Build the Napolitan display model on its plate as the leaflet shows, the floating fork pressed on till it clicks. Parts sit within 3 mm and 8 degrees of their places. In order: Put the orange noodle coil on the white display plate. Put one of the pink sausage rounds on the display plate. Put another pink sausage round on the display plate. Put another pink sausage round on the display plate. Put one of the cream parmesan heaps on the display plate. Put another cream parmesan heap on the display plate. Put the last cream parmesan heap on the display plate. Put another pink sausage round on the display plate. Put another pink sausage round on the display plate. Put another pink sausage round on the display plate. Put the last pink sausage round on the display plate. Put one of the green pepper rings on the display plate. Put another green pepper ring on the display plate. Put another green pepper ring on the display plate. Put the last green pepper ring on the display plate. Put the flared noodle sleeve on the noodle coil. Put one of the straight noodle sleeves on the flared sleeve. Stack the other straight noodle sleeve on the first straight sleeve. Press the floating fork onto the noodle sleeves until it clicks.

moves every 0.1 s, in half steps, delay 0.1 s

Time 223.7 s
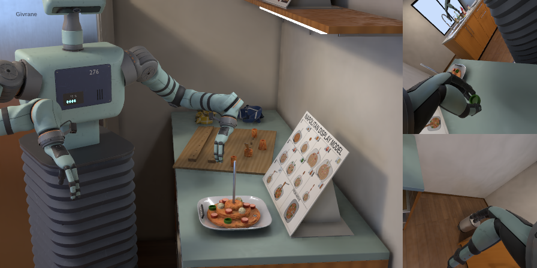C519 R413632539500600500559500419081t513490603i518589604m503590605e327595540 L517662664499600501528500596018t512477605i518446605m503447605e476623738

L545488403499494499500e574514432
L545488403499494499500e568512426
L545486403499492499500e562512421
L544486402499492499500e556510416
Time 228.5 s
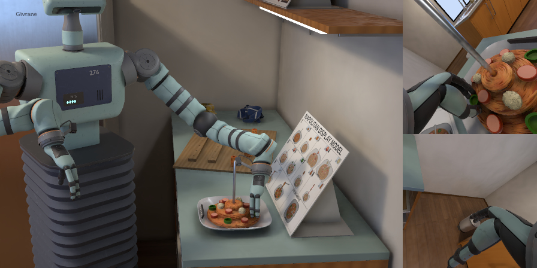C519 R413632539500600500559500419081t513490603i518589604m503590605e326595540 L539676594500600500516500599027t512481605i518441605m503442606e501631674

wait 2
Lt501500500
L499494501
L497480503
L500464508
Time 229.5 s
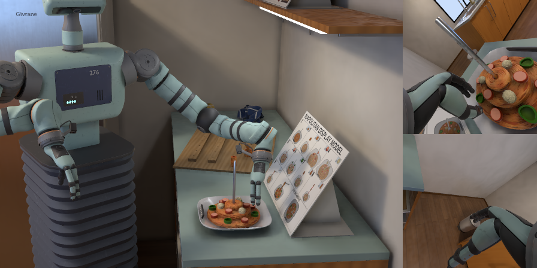C519 R413632539500600500559500419081t513490603i518589604m503590605e326595540 L540666600501600500516500599030t513482605i518440605m503439606e503629681

L511462600500484497500
L511474603500478494500t500501500m501499500
L512480606501474493500i500499500
L512486606501470493500t500502500i500499500m500498500
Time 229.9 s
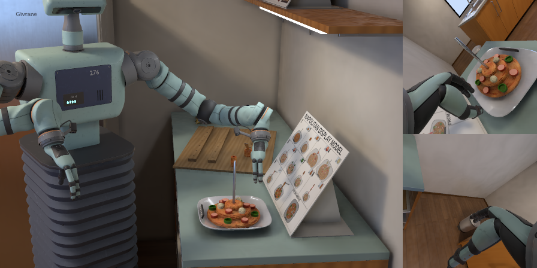C519 R413632539500600500559500419081t513490603i518589604m503590605e326595540 L542658621505600500504500600031t513482605i518439605m503439606e502627702

L512490606501468490500t500501500e455496581
L510492607502468489500t500502500i500499500e448500574
L509494606504466490500t500501500i500499500e448496569
L510496604502466491500t500502500i500498500m500499500e447496563
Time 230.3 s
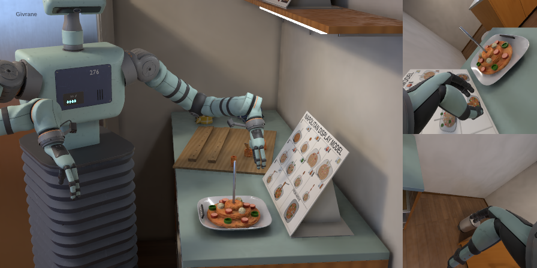C519 R413632539500600500559500419081t513490603i518589604m503590605e326595540 L546655644512599502481500598034t513484605i518438605m503437606e492625721

L512496606505466491500t500501500i500499500e446496556
L512496606505466491500t500501500i500499500m500498500e445496548
L512494606507466490500t500501500i500499500e445496542
L512494606507466490500t500502500e448498536
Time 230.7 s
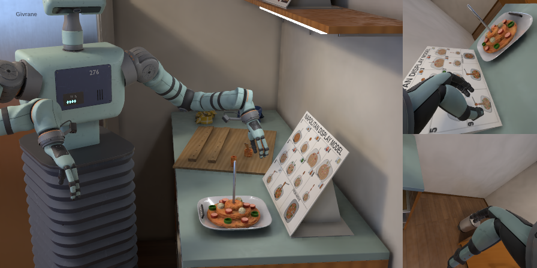C519 R413632539500600500559500419081t513490603i518589604m503590605e326595540 L549655667517598508456500590036t513485605i518436605m503436606e480624734

L510494604508466491500i500499500e450498530
L510494604508466491500i500498500m500499500e454500523
L512494606508466491500
L510496607510464493500t500501500m500498500
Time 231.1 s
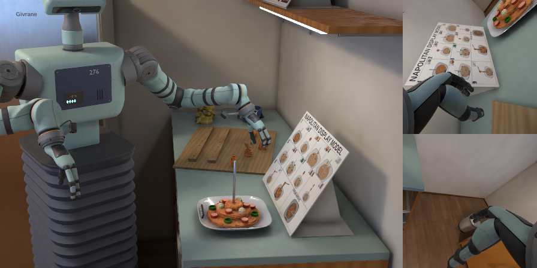C519 R413632539500600500559500419081t513490603i518589604m503590605e327595540 L552654691521596517435500576039t513487605i518435605m503435606e469624741

L512496606510464493500
L512494606510466493500t500502500i500499500
L512494606511466494500
L512496606511466494500i500498500m500499500e487504502
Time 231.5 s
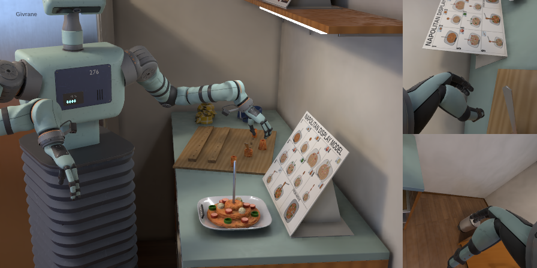C519 R413632539500600500559500419081t513490603i518589604m503590605e327595540 L555653714520594528417500556041t512487605i518434605m503433606e462623745

L512502606511466497500e491508498
L511508603511466497500t500501500e498506496
L513520596511468497500
L511534586511470497500
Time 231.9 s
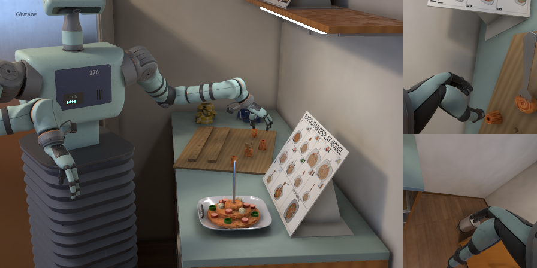C519 R413632539500600500559500419081t513490603i518589604m503590605e327595540 L558654737514591539406500534044t512489605i518432605m503432606e460623745

L507544561508478497500
L502546537504488498500t500501500m500499500
L499538518503494500500
L497524506
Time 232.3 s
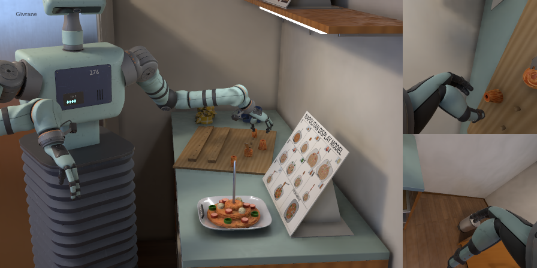C519 R413632539500600500559500419081t513490603i518589604m503590605e327595540 L560664752508589546402500517045t512489605i518432605m503432606e461627742

L497512500
hold
hold
hold
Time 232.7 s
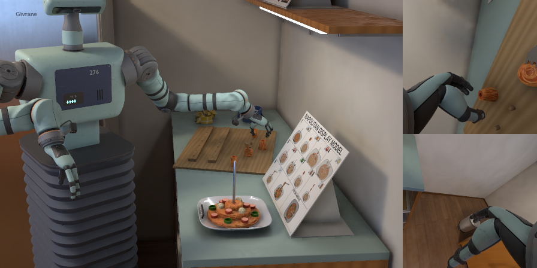C519 R413632539500600500559500419081t513490603i518589604m503590605e327595540 L560667752508588546401500517045t512490605i518432605m503432606e461628741

L499496501
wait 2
L508510500
L517524499t500499500i500501500m500501500
L515530498
L506530500
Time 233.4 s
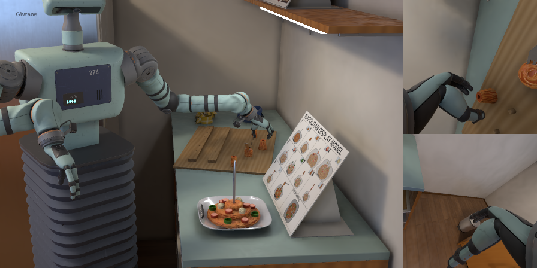C519 R413632539500600500559500419081t513490603i518589604m503590605e327595540 L562670752508588546401500517045t512490605i518432605m503432606e463629740

L500526500t501495499i500503500m500502499
L499518499t500499500i500501500m500501500
L497508500m500501500
L497500500t500501500
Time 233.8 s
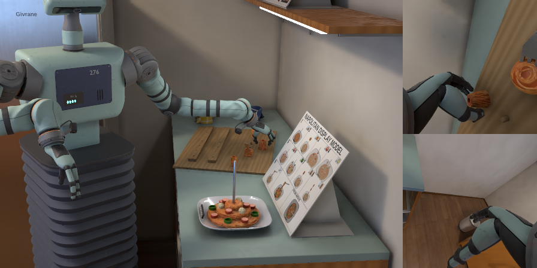C519 R413632539500600500559500419081t513490603i518589604m503590605e327595540 L563676752508588546401500517040t513487604i518434605m503433605e464630737

hold
Lt500497500i500503500m500503500
Lt500495500i500505500m500506500
hold
Lt500495500i500505500m500506500
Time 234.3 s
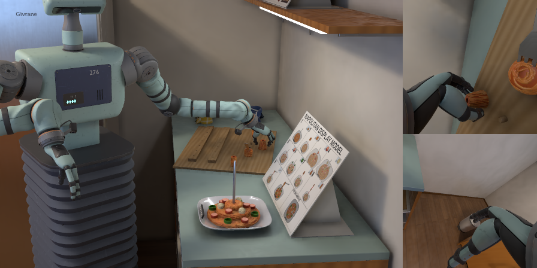C519 R413632539500600500559500419081t513490603i518589604m503590605e327595540 L563677752508588546401500517037t513486604i518436605m503436606e464631737

Lt500496500i500505500m500506500
Lt500496500i500505500m500506500
Lt500496500i500505500m500506500
Lt500501500i500501500m500506500
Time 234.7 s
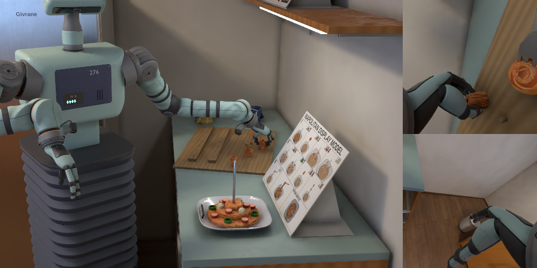C519 R413632539500600500559500419081t513490603i518589604m503590605e327595540 L563677752508588546401500517026t513481605i518442605m503443606e464631737

Lt500499500i500501500m500501500
Lt500494499i500503499m500501499
Lt501489497i500506498m501501498
Lt501491498i500505499
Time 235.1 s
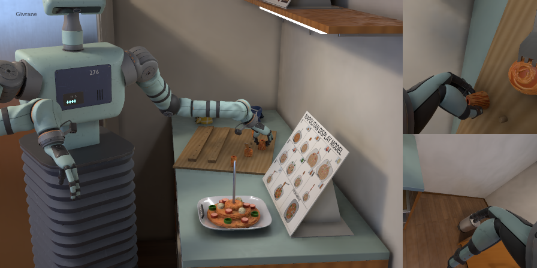C519 R413632539500600500559500419081t513490603i518589604m503590605e327595540 L563677752508588546401500517025t513482605i518443606m503446606e464631737

L497494500i499505499m500503499
L497486500
L500476500t501492499i499506499
L500470500
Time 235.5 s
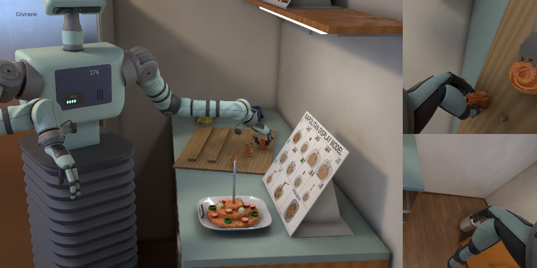C519 R413632539500600500559500419081t513490603i518589604m503590605e327595540 L563675752508588546401500517023t513480604i518443605m503446605e464630738

L497466497
L494450483500504500500
L489438465500510500500t501491498
L481438441500516500500
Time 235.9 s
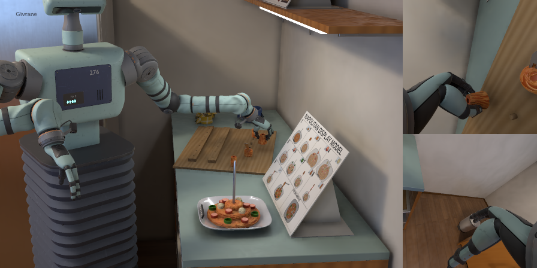C519 R413632539500600500559500419081t513490603i518589604m503590605e327595540 L562668750508588546402500518023t513480605i517444606m503446605e463628740

L475444420500522500500
L475452409500526500500
L475462403499528501500
L472468401499528501500
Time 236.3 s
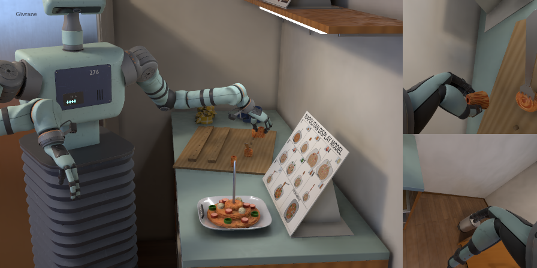C519 R413632539500600500559500419081t513490603i518589604m503590605e327595540 L558656734516588545406500534022t513480605i517443606m503446605e460626742

L472470401499528501500
L472472401497528500500
L473472399497530500500e514504494
L472470401500530500500
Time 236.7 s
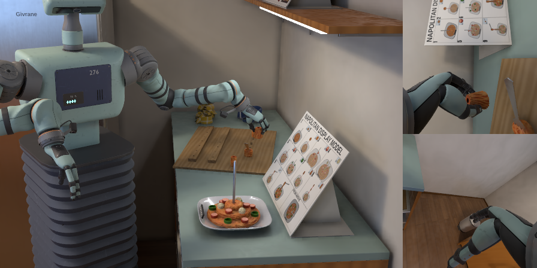C519 R413632539500600500559500419081t513490603i518589604m503590605e327595540 L552649709526588540416500555022t513480605i517443606m503446605e462626742

L472470401499528501500
L473470399499528501500
L475472401499528501500
L473472402499528501500
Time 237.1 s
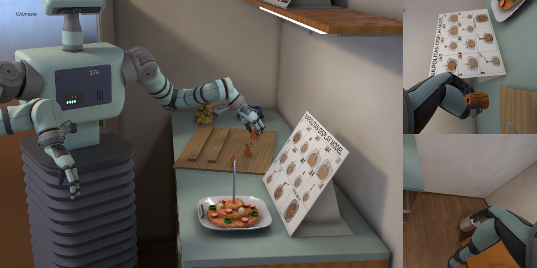C519 R413632539500600500559500419081t513490603i518589604m503590605e327595540 L546643687534588534430500572022t513480604i517443606m503446605e470625740

L472470401499530501500e551496474
L472470401497530500500
L472470401497528500500
L472470401499528501500
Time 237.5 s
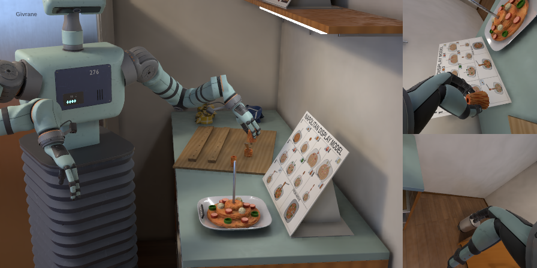C519 R413632539500600500559500419081t513490603i518589604m503590605e327595540 L541638665540588525447500585022t513480604i517443606m503446605e482624733

L473470399500530500500
L475470401500530500500e564490445
L473470402499528501500
L472468401497528500500t500492498i500507498
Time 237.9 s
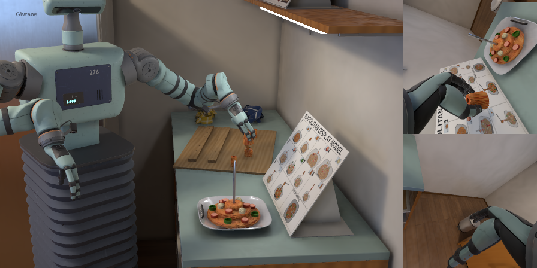C519 R413632539500600500559500419081t513490603i518589604m503590605e327595540 L536633645544588518464499593022t513480604i517443606m503446605e493621725

L472468401497530500500
L473470402499530501500e546492420
L473472402499530501500e539498413
L473476405497528500500
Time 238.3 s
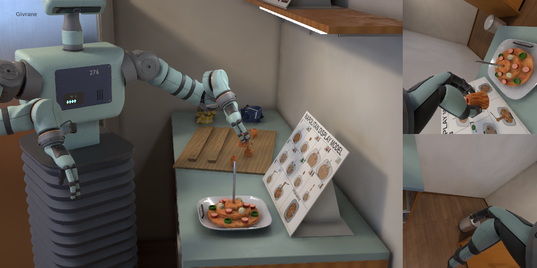C519 R413632539500600500559500419081t513490603i518589604m503590605e327595540 L530627623547588508485499599022t512480604i518444605m503446605e505618709

L475482409497526500500
L478490423499524501500
L482498440499520501500
L489506462497512500500
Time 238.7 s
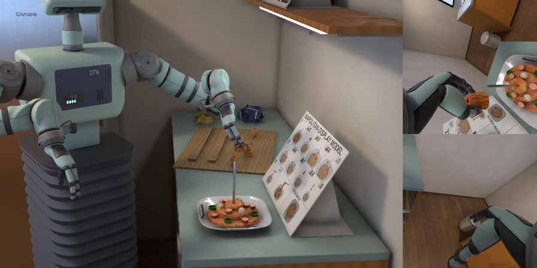C519 R413632539500600500559500419081t513490603i518589604m503590605e326595540 L525624602547588498506499600022t512480604i518444605m503446605e511618689

L492512482497506500500
L497508494
hold
L499496501
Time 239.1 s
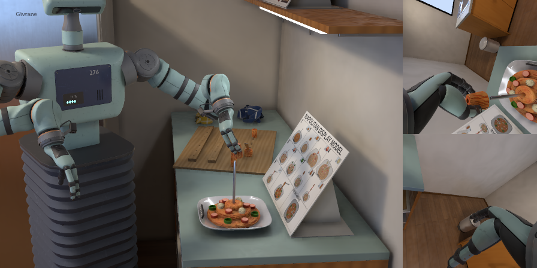C519 R413632539500600500559500419081t513490603i518589604m503590605e326595540 L523626598547588495510500600022t512480604i518444605m503446605e510619687

hold
hold
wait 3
L493504505500500503500
L489510509499500504500
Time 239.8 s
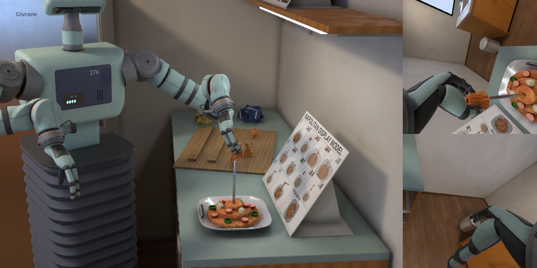C519 R413632539500600500559500419081t513490603i518589604m503590605e326595540 L523626598546589495510500600022t512480604i518444605m503446605e510619687

L492512506t502491498e490516505
L497512503499500501500e490516499
L499510501
L499508501
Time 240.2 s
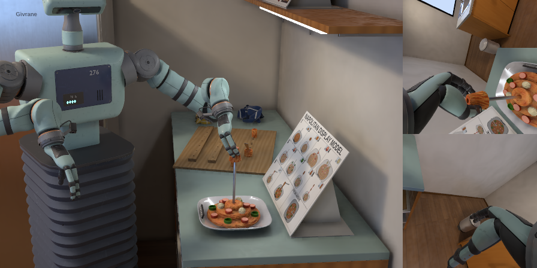C519 R413632539500600500559500419081t513490603i518589604m503590605e326595540 L522630598544589494510501600022t512480604i518444605m503446605e508622689

hold
hold
hold
L499516501
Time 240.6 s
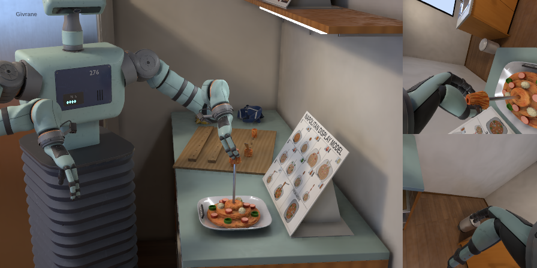C519 R413632539500600500559500419081t513490603i518589604m503590605e326595540 L522631598544589495510501599022t513480604i518444605m503446605e507623689

L499536501
L496552502
L497566503
L499572501
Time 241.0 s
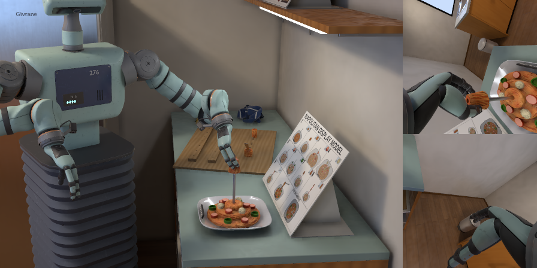C519 R413632539500600500559500419081t513490603i518589604m503590605e326595540 L522640598544589495510501600022t513480604i518444605m503446605e504627691

L497570500e466534507
L499564501e468530506
L497558503
L497546503
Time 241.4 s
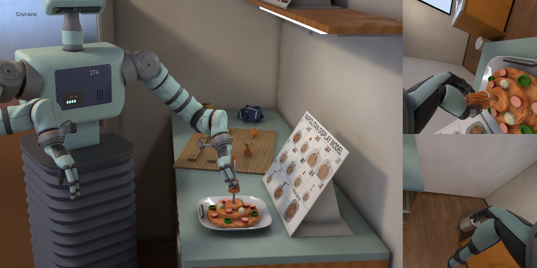C519 R413632539500600500559500419081t513490603i518589604m503590605e326595540 L522656598544590495510501600022t513480604i518444605m503446605e497634693

L499532501
L499522501
L499512501
L499504501
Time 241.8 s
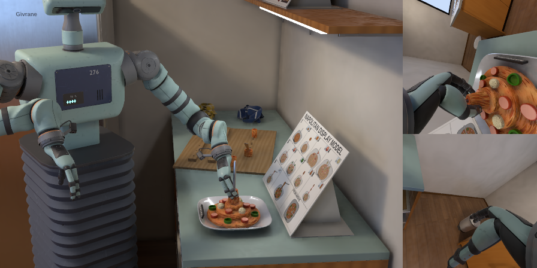C519 R413632539500600500559500419081t513490603i518589604m503590605e326595540 L522664598544589495510501600022t513480604i518444605m503446605e494636694

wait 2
Lt501493499i500504499m500501500
Lt500498500i500501500
Lt500501500i500499500m500499500
Lt500501500i500499500m500499500
L499496501t500502500i500498500m500498500
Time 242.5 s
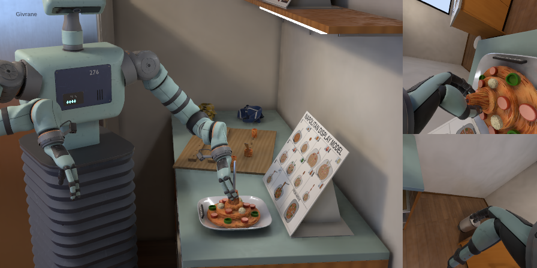C519 R413632539500600500559500419081t513490603i518589604m503590605e326595540 L522664598544589495510501599025t512481605i518443606m503445606e494637694

Lt500502500i500498500m500497500
Lt500505500i500494500m500493500
Lt500507500i500492500m500489500
Lt500505500
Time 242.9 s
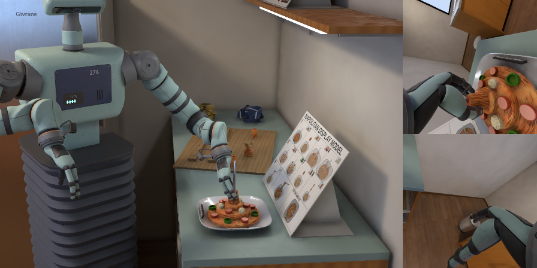C519 R413632539500600500559500419081t513490603i518589604m503590605e326595540 L522664598544589495510501599032t512484605i518439606m503441606e494637694

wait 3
Lm501500500
L499496501
L499494501
L499482501
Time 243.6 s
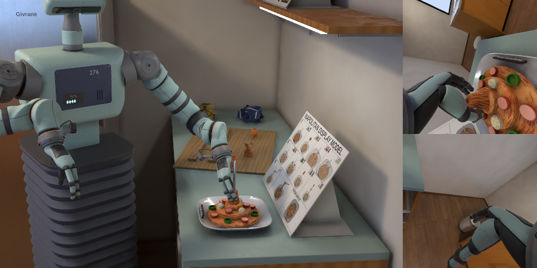C519 R413632539500600500559500419081t513490603i518589604m503590605e326595540 L522664598544589495510501600042t512489605i518434606m504433606e494637694

L495470506
L477466528
L463468553
L465478576500494500500e479498567
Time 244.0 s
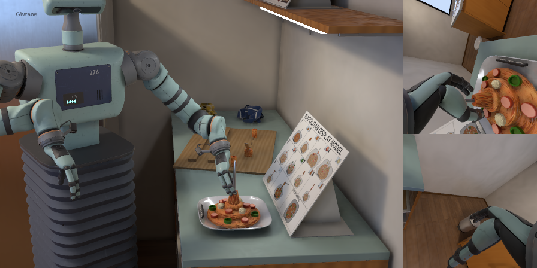C519 R413632539500600500559500419081t513490603i518589604m503590605e326595540 L520659601545589495510501599042t512489605i518434606m504433606e495635697

L478488594501488501500t501499500m500501500e468494582
L501492602501482501500
L524492601500478500500i500501500
L538494597501476499500t500499500
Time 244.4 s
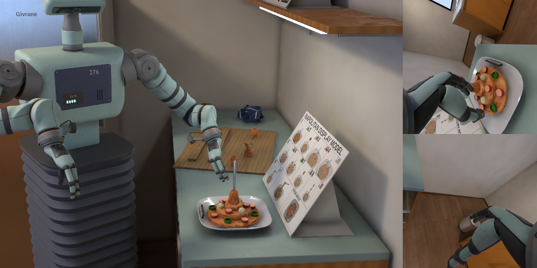C519 R413632539500600500559500419081t513490603i518589604m503590605e326595540 L516656620545589498502501600042t513488605i518434606m504434606e489633714

L545494596501474499500m500501500
L546492594500472500500e467476559
L548490596501472499500i500501500e465478552
L549490594501474499500t500499500e467476548
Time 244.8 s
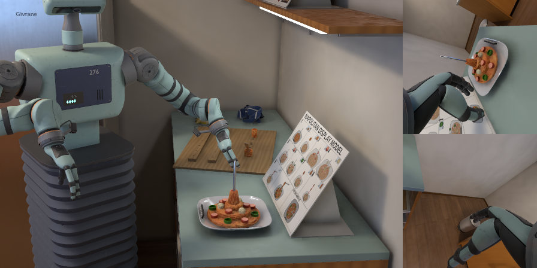C519 R413632539500600500559500419081t513490603i518589604m503590605e327595540 L527654644544590507480502598040t513487605i518434606m504435606e480625733

L549490594501474499500e468474541
L551492596503472500500t500499500e469478537
L549492594501472499500i500501500m500501500
L548492596501474499500t500499500
